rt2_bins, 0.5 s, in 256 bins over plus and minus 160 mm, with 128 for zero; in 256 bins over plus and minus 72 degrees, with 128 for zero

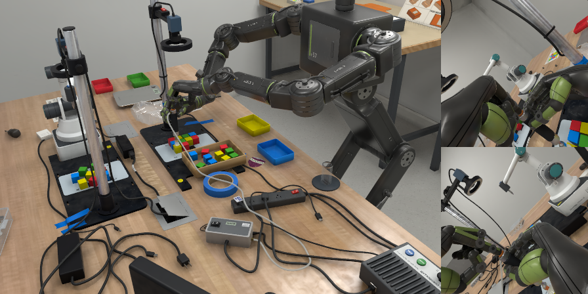R 615 -155 149, 45 89 0, 89 -45 5, 18, tips 15 28 125, 21 61 126, 5 60 126, -12 59 122, -28 57 109. L 613 -144 184, 49 -25 -83, -54 66 -52, 0, tips 21 -44 80, 17 -48 125, 6 -44 74, -10 -40 66, -22 -39 60. Base. Camera 1064 1195 846, -36 -78 -51, -89 44 -5

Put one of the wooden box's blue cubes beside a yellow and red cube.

0 123 143 151 128 128 128 247 128 128 128 128 128 128 128 128 128 128 128 128 128 128 128 124 144 163 128 128 128 255 128 128 128 128 128 128 128 128 128 128 128 128 128 128 128 128 128 128
